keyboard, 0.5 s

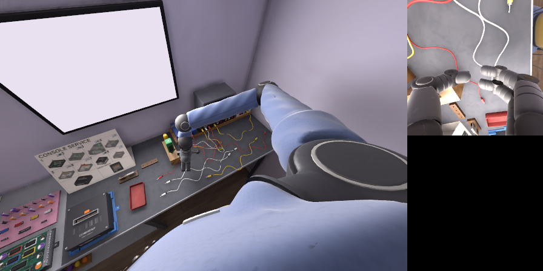R -120 834 413, -10 100 0, 9 0 -100, 16, tips 0 -20 159, 15 19 160, -15 18 160. Base. Head -29 52. Camera 927, 0 79 62, 100 0 0

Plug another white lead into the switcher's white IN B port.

> a97 f29 s76 q11 B 0 0 -0.1
